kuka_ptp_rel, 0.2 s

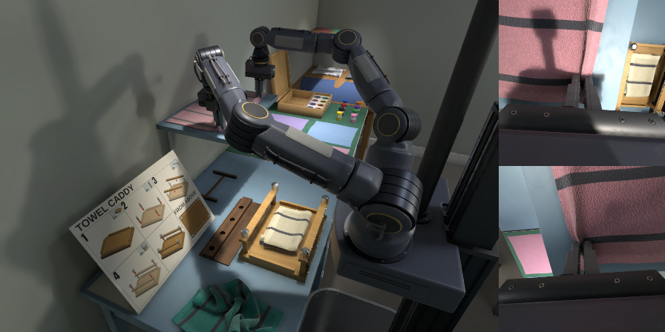R joints 28 46 45 53 -51 93 -84, 588 -359 355, 0 0 -100, 100 0 0, 5. L joints -4 70 70 46 -69 97 -45, 594 -35 357, 0 -18 -98, -100 1 0, 6. Torso joints 593. Base. Camera 125 781 794, 34 -77 -54, -91 -41 0

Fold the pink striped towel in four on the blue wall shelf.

R: GRIP(6.8)
L: PTP_REL {A1 -0.02, A2 0.01, A3 -0.01, A4 -0.05, A5 0.00, A6 0.01, A7 -0.03}
L: GRIP(7.4)
